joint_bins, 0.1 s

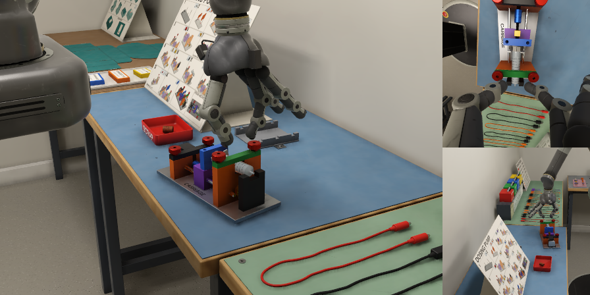R joints -40 31 -36 132 24 29 -36, 451 26 151, 2 -9 -100, 99 13 1, 33, tips 0 -30 176, 30 125 157, 0 26 178, -30 125 157. Torso joints 859. Camera -17 -755 494, 45 81 -38, 87 -49 -2

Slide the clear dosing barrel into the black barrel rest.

114 134 123 127 125 129 141 47 128 130 127 128 128 128 128 125 127 128 128 128 128
